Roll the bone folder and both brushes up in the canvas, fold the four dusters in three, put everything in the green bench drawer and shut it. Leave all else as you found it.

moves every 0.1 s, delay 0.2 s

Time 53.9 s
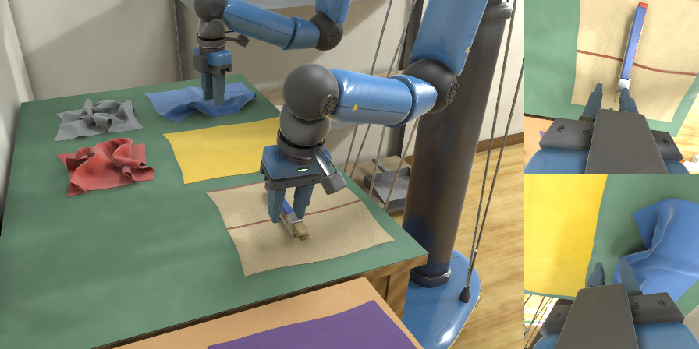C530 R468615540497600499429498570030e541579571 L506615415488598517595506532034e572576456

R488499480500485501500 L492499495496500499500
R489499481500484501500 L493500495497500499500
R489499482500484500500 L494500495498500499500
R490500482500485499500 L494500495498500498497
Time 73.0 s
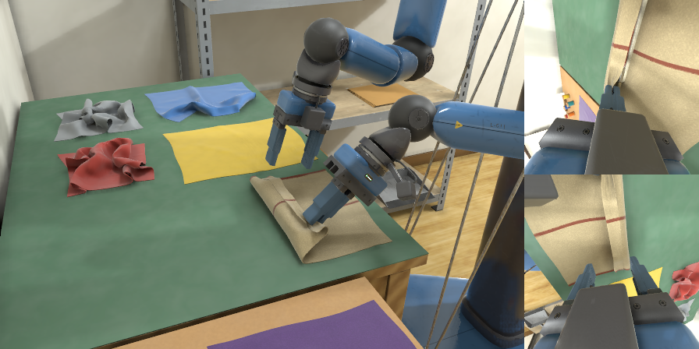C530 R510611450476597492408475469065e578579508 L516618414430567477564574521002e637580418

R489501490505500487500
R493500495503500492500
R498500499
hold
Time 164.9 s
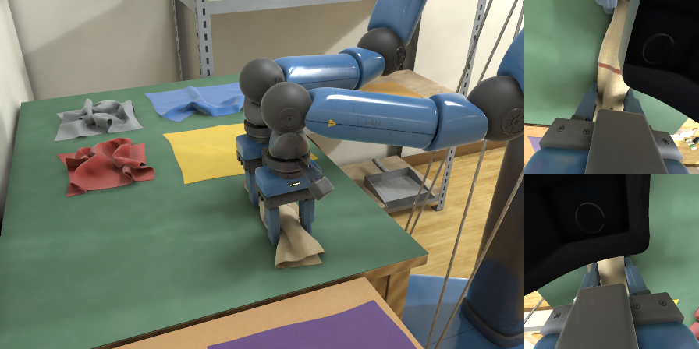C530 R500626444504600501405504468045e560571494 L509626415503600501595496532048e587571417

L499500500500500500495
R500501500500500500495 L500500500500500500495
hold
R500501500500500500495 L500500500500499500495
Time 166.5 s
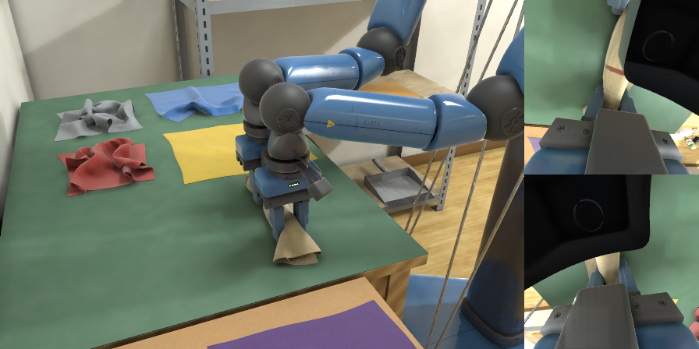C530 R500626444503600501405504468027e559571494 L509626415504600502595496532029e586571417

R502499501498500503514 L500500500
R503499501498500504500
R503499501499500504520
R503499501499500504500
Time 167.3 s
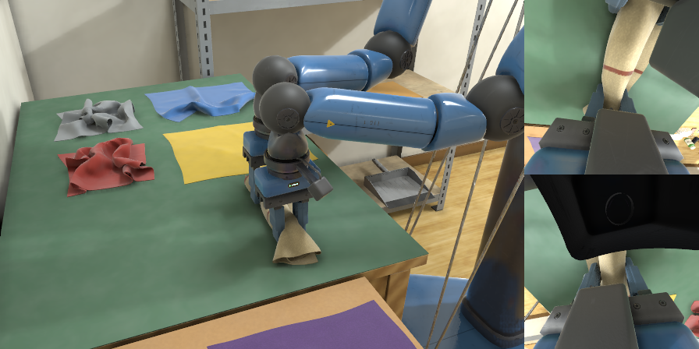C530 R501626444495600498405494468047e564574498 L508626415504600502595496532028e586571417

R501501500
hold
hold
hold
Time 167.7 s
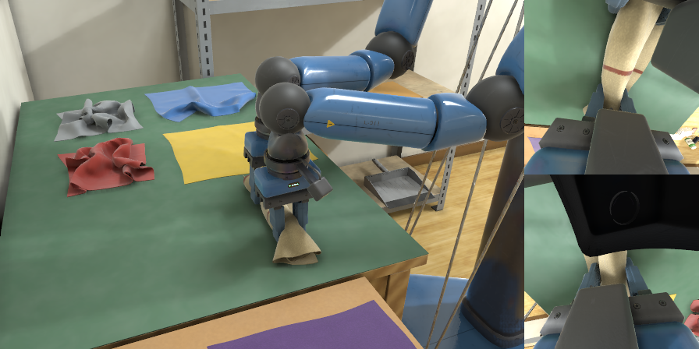C530 R501626444494600498405493468047e565574498 L508626415504600502595496532028e586571417

hold
R500500500
hold
R500501500
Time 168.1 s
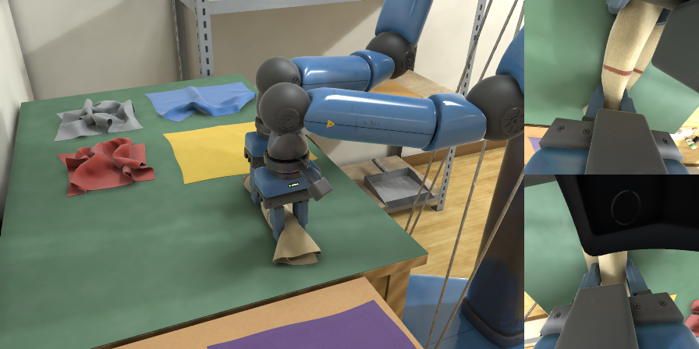C530 R501626444494600498405493468047e565574498 L508626415504600502595496531028e586571417

hold
hold
hold
R500501500500500500505
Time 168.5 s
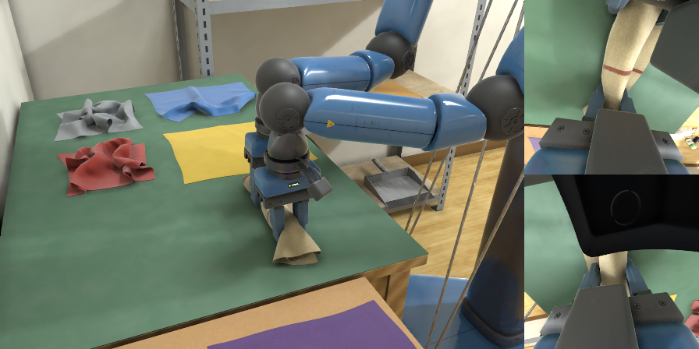C530 R501626444494600498405493468047e565574498 L508626415504600502595496531028e586571417

R501501501
R503501501500500500510
R503501502
R503501502500500500506
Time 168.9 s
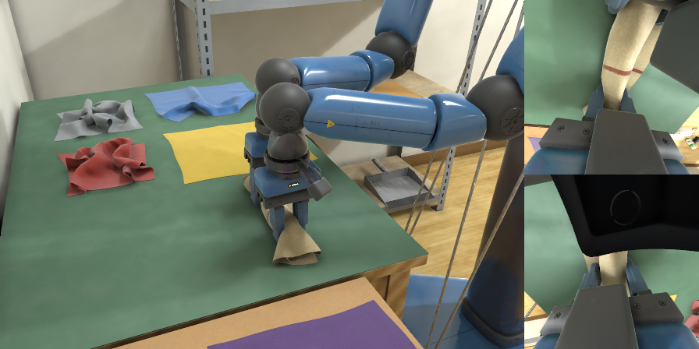C530 R501626445494600498405493468051e565574498 L508626415504600502595496531028e586571417

R503501502
R503501502500500500505
R503501501
R503502501500500500506
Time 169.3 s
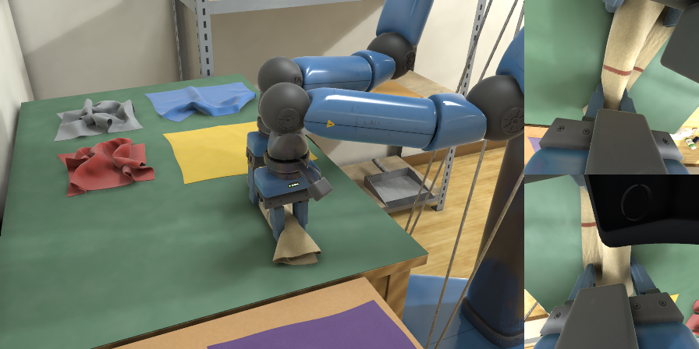C530 R502626445494600498405493468062e566575499 L508626415504600502595496532028e586571417

R503501502
R504501502501500500506
R504501502
R503502502500500500505
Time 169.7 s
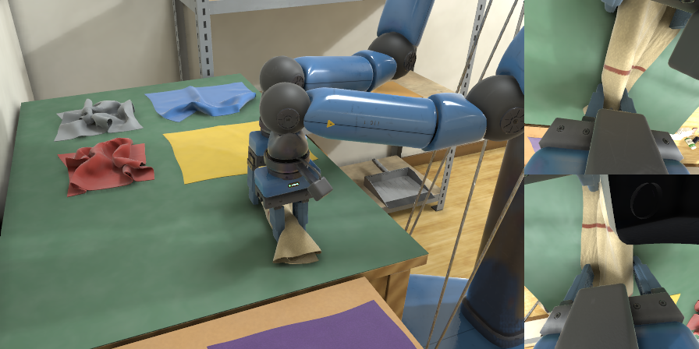C530 R503626445494600497405494468072e567575499 L508626415504600502595496532028e586571417

R503502502
R504502502501499499506
R504502502
R503502502500500500506
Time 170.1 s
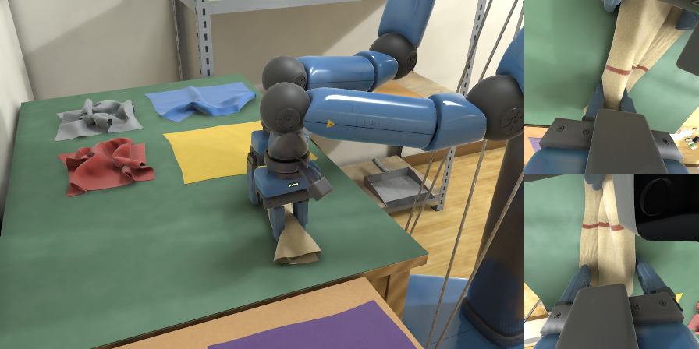C530 R504626446494600498405494469082e567575500 L508626415504600502595496531028e586571417

R503502502
R503502502
hold
hold
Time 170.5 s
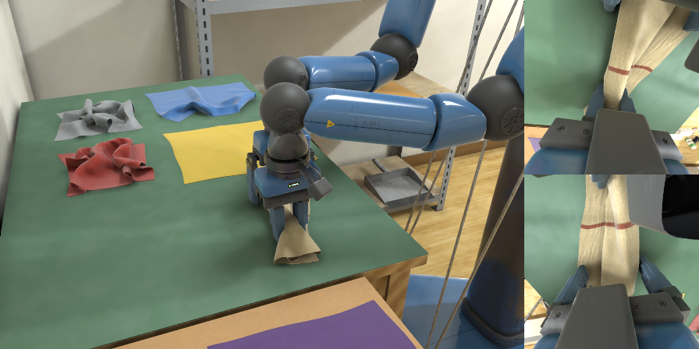C530 R505626446495600498405495468092e568575500 L508626415504600502595496531028e586571417

hold
R500494501
R501489501
R500486500500500502500
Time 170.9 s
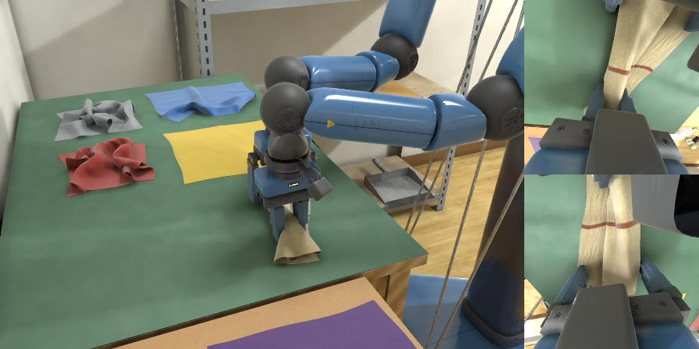C530 R506626447496600498405495468093e568576500 L508626415504600502595496531028e586571417

R500485500
R501484500
R501485500500500501479
R504491501
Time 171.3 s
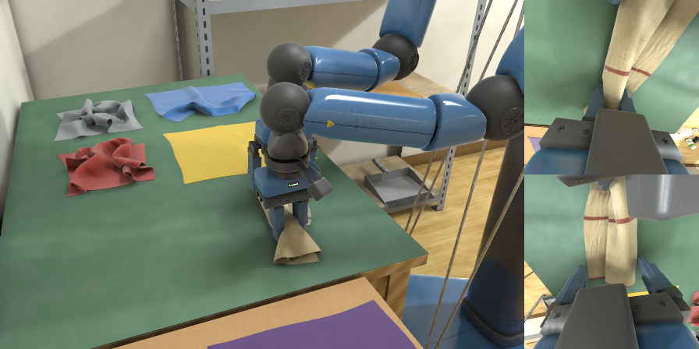C530 R506620447494600498405493468093e568576500 L508626415504600502595496532028e586571417

R509497503500500501460
R511499504
R512500505500500500460
R511500504500500500471
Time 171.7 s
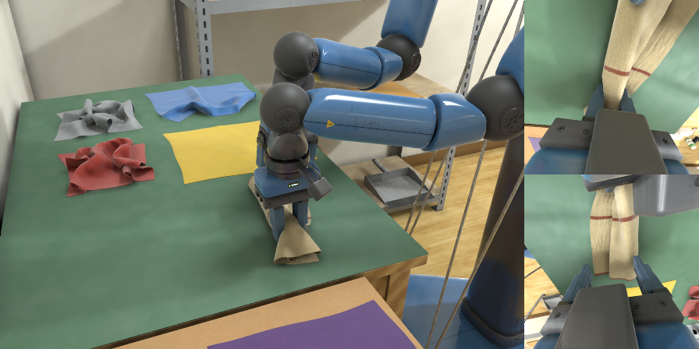C530 R509617447492600498405492468069e570576501 L508626415504600502595496532028e586571417

R511500504500499500465
R511500504
R511500504499500501500
hold
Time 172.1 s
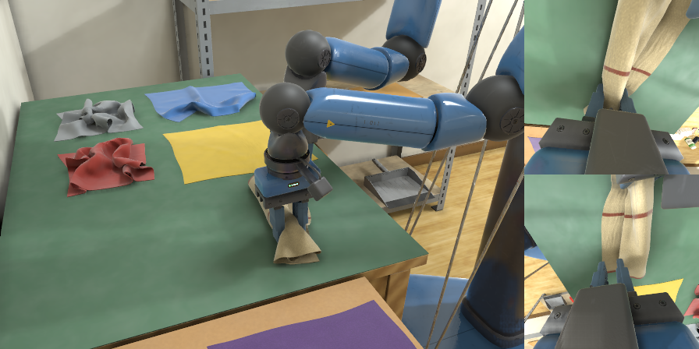C530 R513617449492600498406492468020e574578504 L508626415504600502595496532028e586571417

R502501501
R500508500
R500515500
R500516500
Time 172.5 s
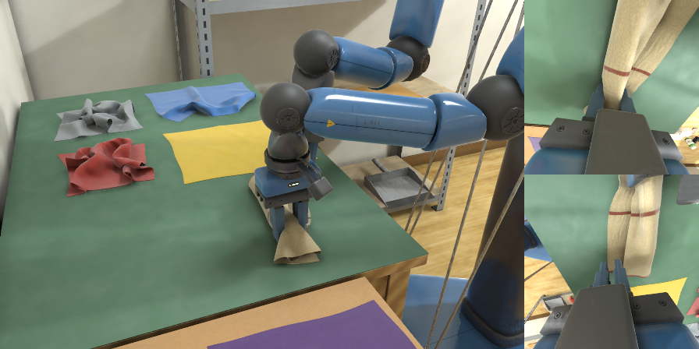C530 R516617450491600497406491468013e576578506 L508626415504600502595496532028e586571417

R500513500
R500511500
R500509500
R500507500
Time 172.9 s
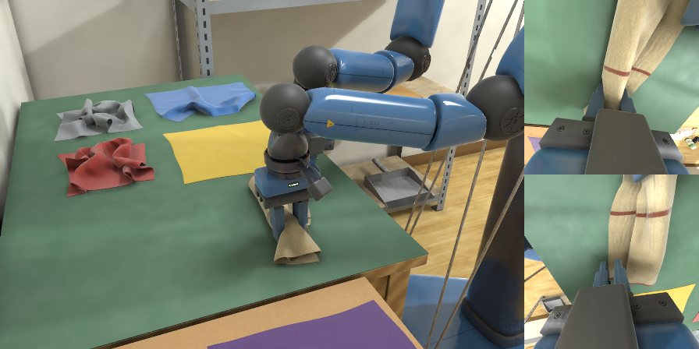C530 R516624450491600497406491468013e577579507 L508626415504600502595496532028e586571417

R500505500
R500503500
hold
hold
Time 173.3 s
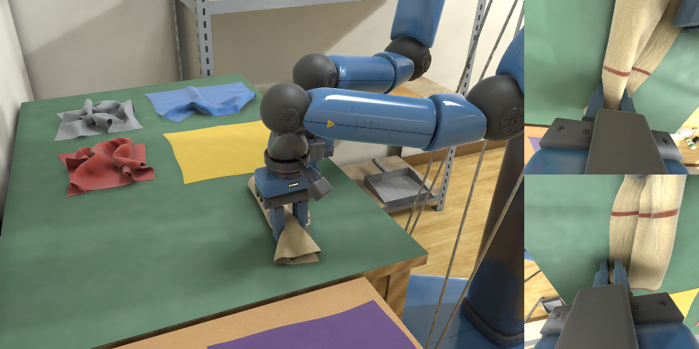C530 R516627450491600497406491468013e577579507 L508626415504600502595496532028e586571417

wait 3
R500501500
R500501500500500500505
R499500500
R498501499501500499510
R497501499
R497500499500500499515
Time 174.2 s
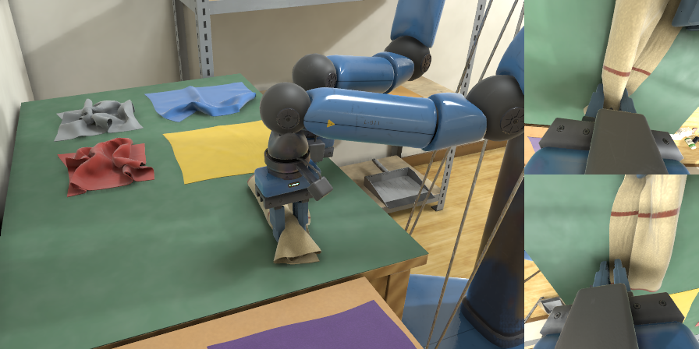C530 R516627450491600497406491468013e577579507 L508626415504600502595496532028e586571417

R498501499
R498501499500500499505
R497501499
R497501499500501499505
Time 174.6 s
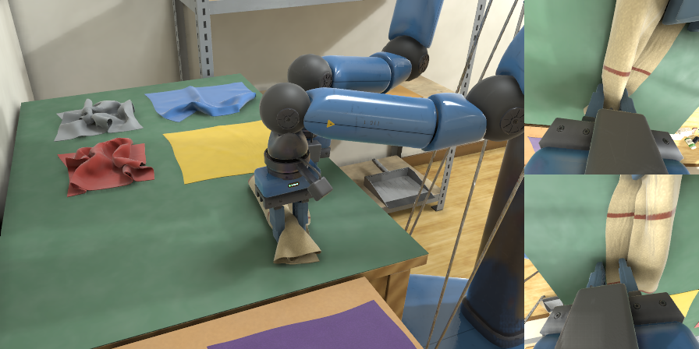C530 R514627449493600498406492468032e576578506 L508626415504600502595496532028e586571417

R497501499500501499500
R498501499500500499505
R498501499
R498501499501500499506
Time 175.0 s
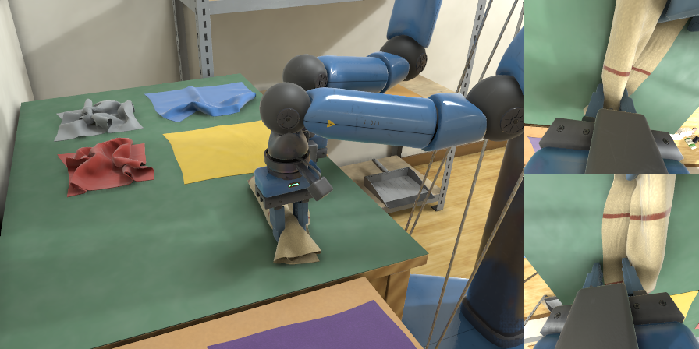C530 R513627449494600498405494468042e574578505 L508626415504600502595496532028e586571417

R497501499
R497501499500500499503
R499500499
R501500500500500500503
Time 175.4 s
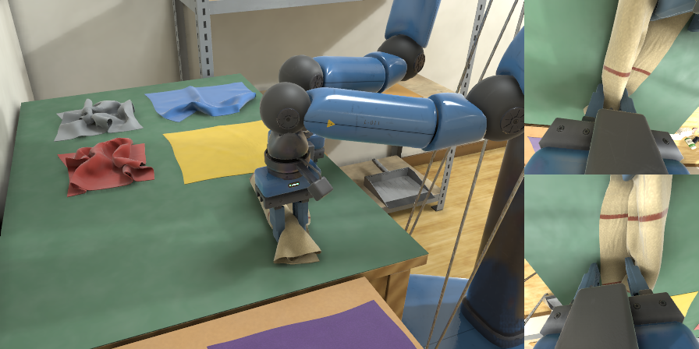C530 R512627449496600499405496468051e573577503 L508626415504600502595496532028e586571417

R502501501
R502501501500500500504
hold
R502501501500500500504
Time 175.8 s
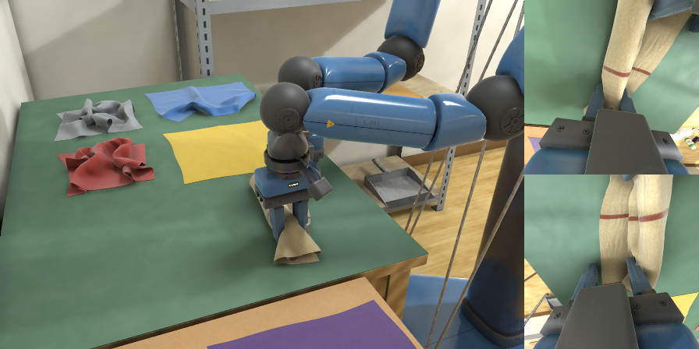C530 R512627449496600499405496468057e572577503 L508626415504600502595496532028e586571417

R503501501
R503501501500500500504
R503501501
R503501501500500499504
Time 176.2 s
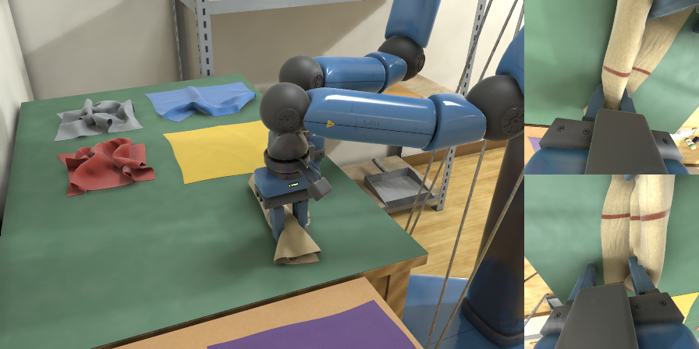C530 R513627449496600499405496468061e573577504 L508626415504600502595496532028e586571417

R503501501
R502500501
R502500501
hold
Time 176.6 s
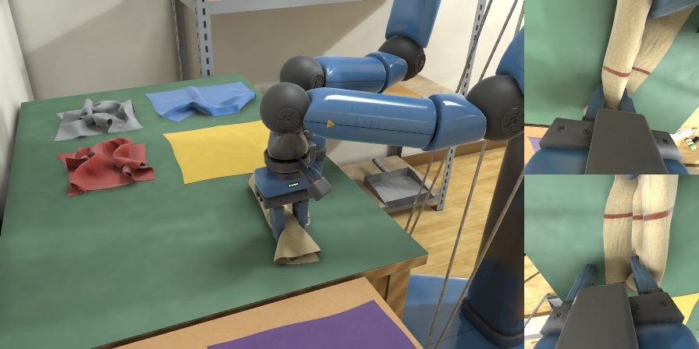C530 R513627449497600499405497468067e573578504 L508626415504600502595496532028e586571417

hold
hold
R500490500
R500481500500500500504
R500480499500499499500
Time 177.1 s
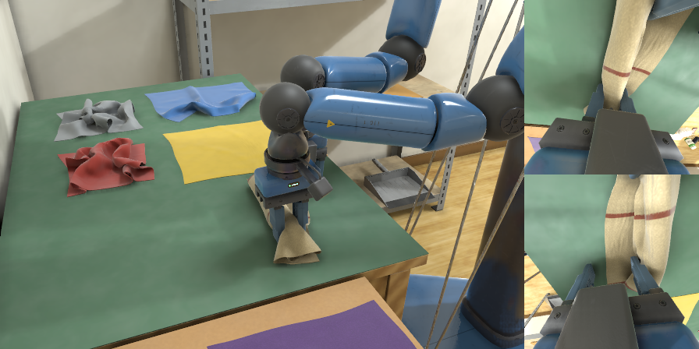C530 R514627449497600499405497468068e574578504 L508626415504600502595496532028e586571417

R499484499501499499507
R496489498
R492495495500500499505
R483498488
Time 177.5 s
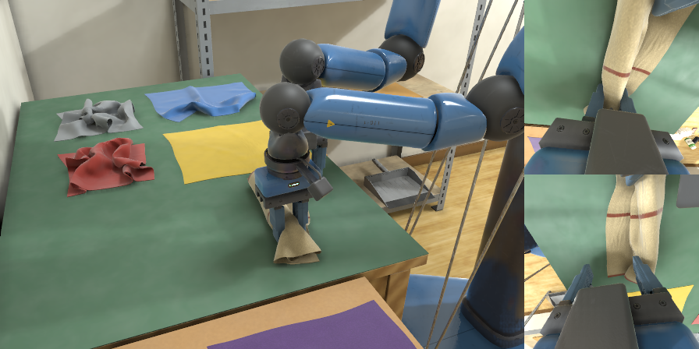C530 R514619449498600500405498468075e572577503 L508626415504600502595496532028e586571417

R475498482500500499505
R476499483 L500500501500501500504
R483501488 L500501500500501500504
R491506494500500500500
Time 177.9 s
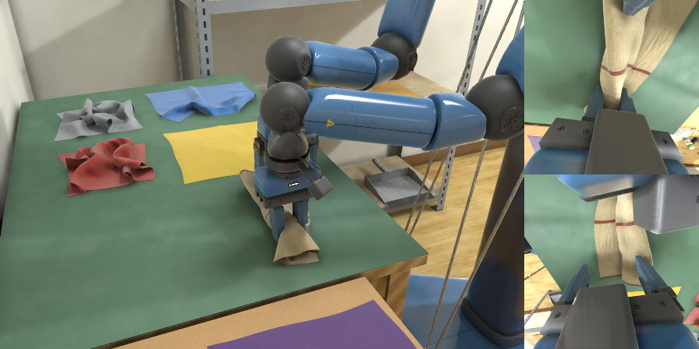C530 R507618445499600500405499468084e565574497 L508626415504600501595496532028e586570417

R496511498
R499518500
R499520500
R500514500
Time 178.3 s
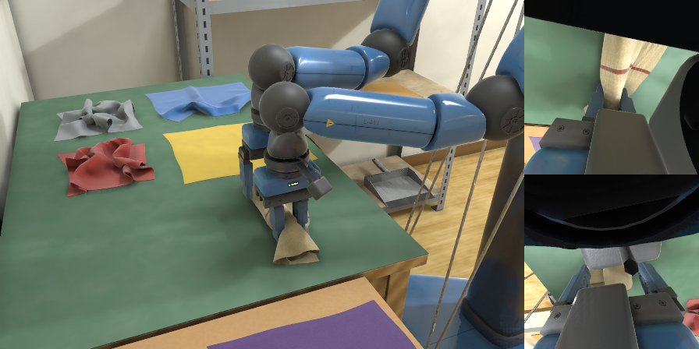C530 R502620441500600500405500468084e561572494 L508626415504600501595496531028e586570417

hold
hold
hold
hold
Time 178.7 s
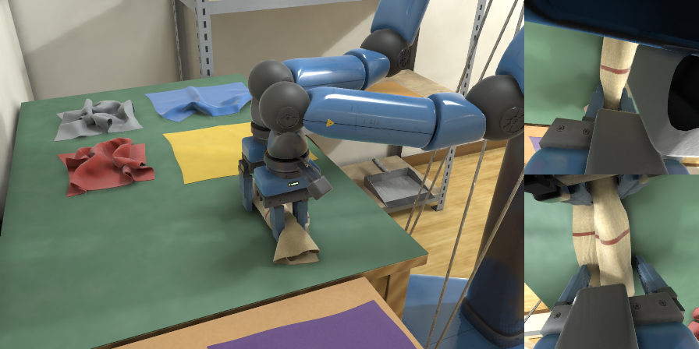C530 R502626441500600500405500468084e562572494 L508626415504600501595496531028e586570417

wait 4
R499500500500500500494
hold
R498500499
R498500499
R498500499500501499494
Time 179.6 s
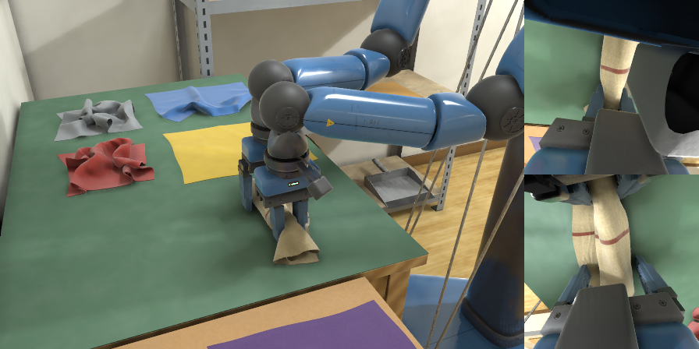C530 R502626441500600500405500468084e561572494 L508626415504600501595496531028e586570417

R498499499500501499494
R499499499501500500494
R499500500501500500494
R499500500500500500494
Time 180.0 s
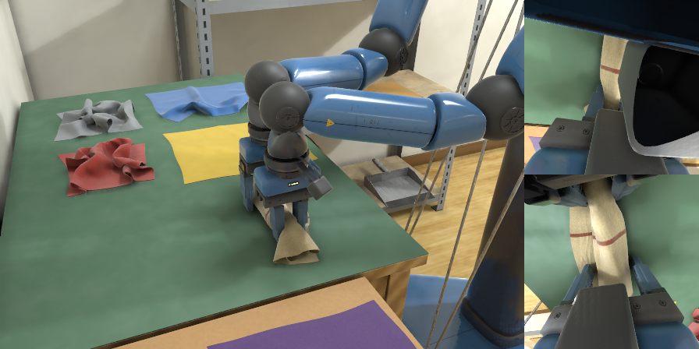C530 R501626441501600500405501468072e560571494 L508626415504600501595496531028e586570417

R498500499500500499494
R498500499500500499494
R498500500500500500494
R499500500500500500494
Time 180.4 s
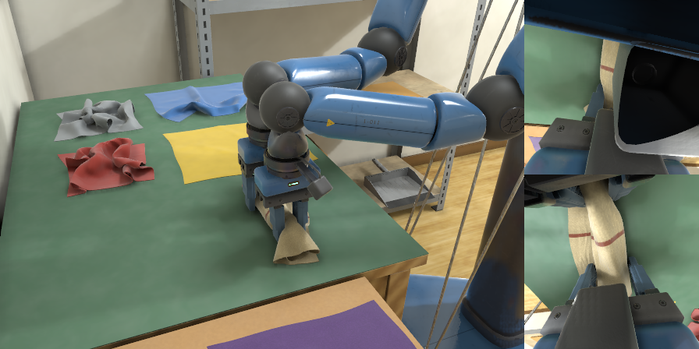C530 R500626441501600501405501468060e560571493 L508626415504600501595496531028e586570417

R499500499500500500494
R499500499500500500494
R499500500500500500494
R499499500500500500494
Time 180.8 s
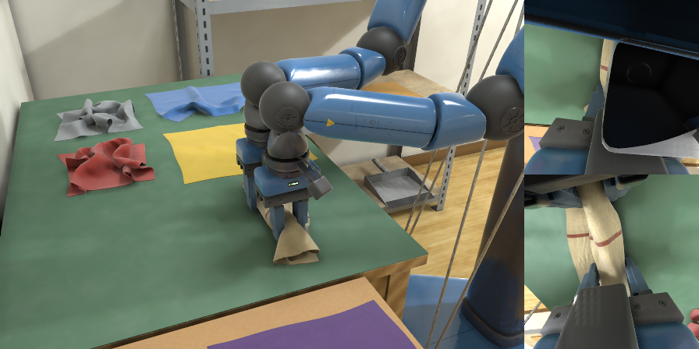C530 R500626441501600501405502468048e559570493 L508626415504600501595496531028e586570417

R499499500500500500494
R500500500500500500494
R500500500500500500494
R500500500500500500494
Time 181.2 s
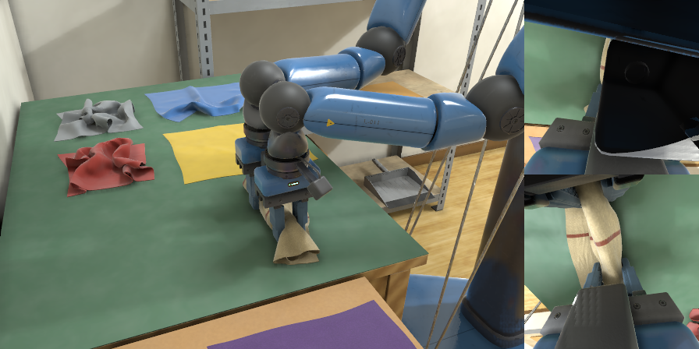C530 R499626441501600501405502468033e559570493 L508626415504600501595496531027e586570417

R500500500500500500494
R500500500500500500494
L500500500500500500500
R500501500500500500494
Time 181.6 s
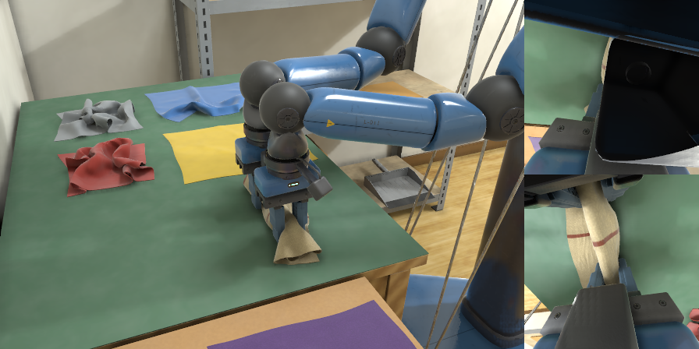C530 R499626441502600501405502468027e559570493 L508626415504600501595496532027e586571417

hold
R500501500500500500494
L500500500500500500504
hold
hold
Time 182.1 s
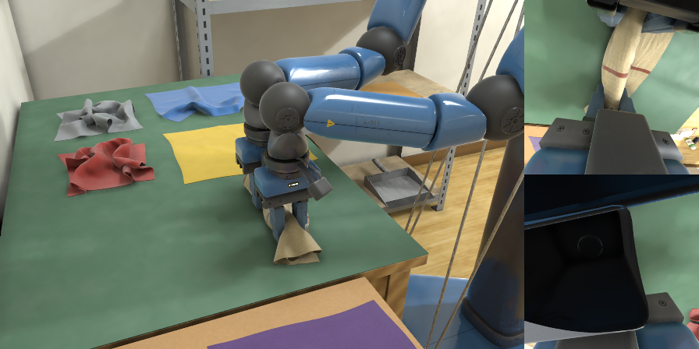C530 R499626441501600501405501468025e559570493 L508626414504600501595496532027e586570417

R500501500500501500504
hold
hold
hold
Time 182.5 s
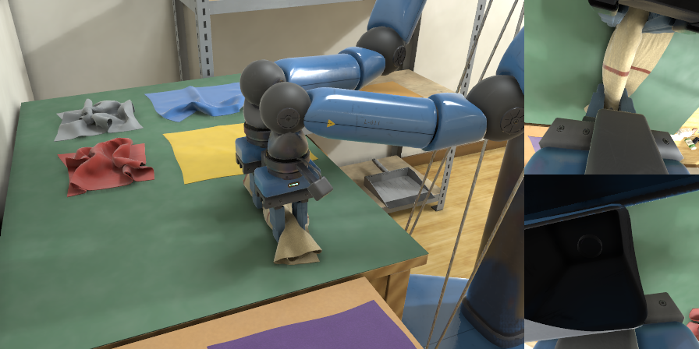C530 R499626441501600500405501468024e559570493 L508626414503600501595496532027e586571417

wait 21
L501500501500500500510
L500500501499500501503
L500500500499501503506
R499502500501500500504 L500500500499501504500
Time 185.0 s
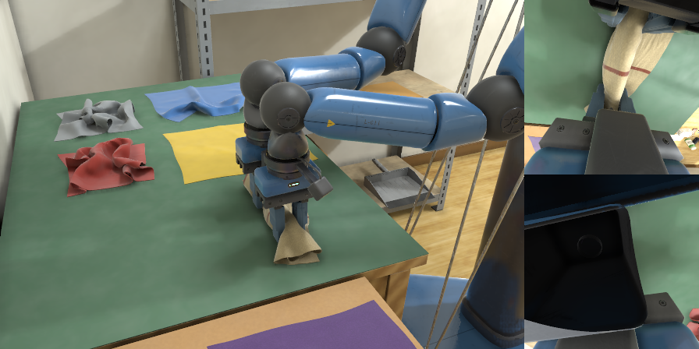C530 R499626441501600500405501468024e559570493 L508626415503600501595496532027e586571417

R500501501501500500504 L499500500498500504500
R500500500500500500500 L499500500498500503505
L500500500499500503500
R500501500500500500504 L500500500
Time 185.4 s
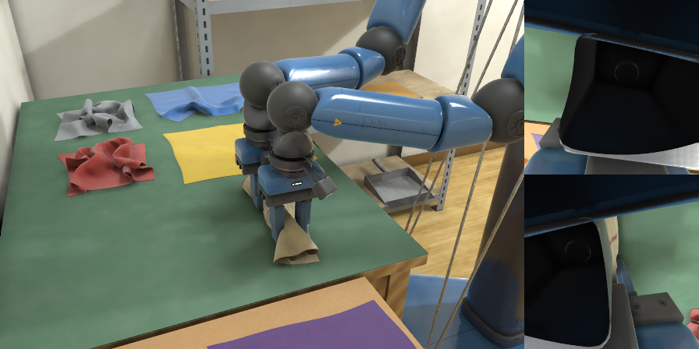C530 R499626440501600501405502468020e559570492 L508626415499600500595501531033e589572418

L500501500
hold
hold
hold
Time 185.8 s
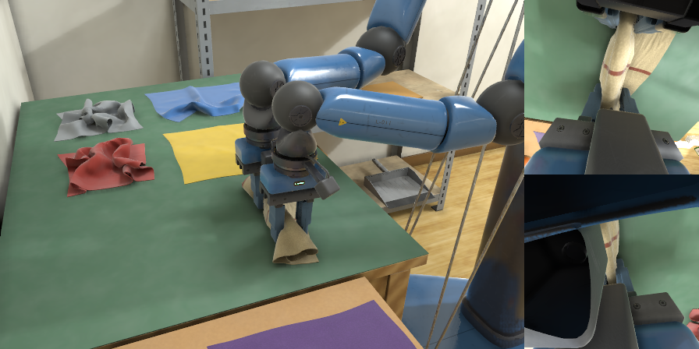C530 R499626440501600501405502468019e559570492 L508626415496600499595505532035e590573418

L500500500
L500501500
L500502500
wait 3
L500501500500500500504
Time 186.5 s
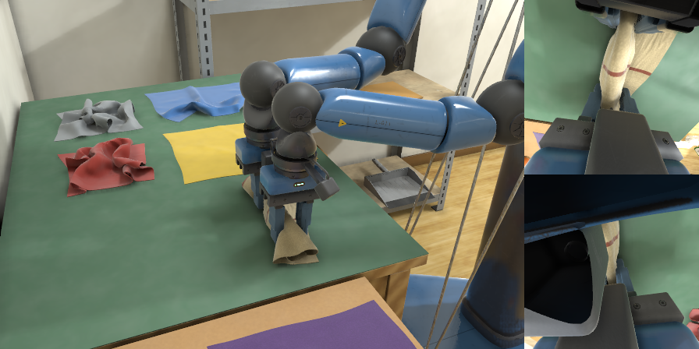C530 R499626440501600501405502468019e559570492 L508627415496600499595505532035e590573418

L501501500
L502501501500500501508
L502501501
L503501501500500500510
L503502501
L503502501500500500504
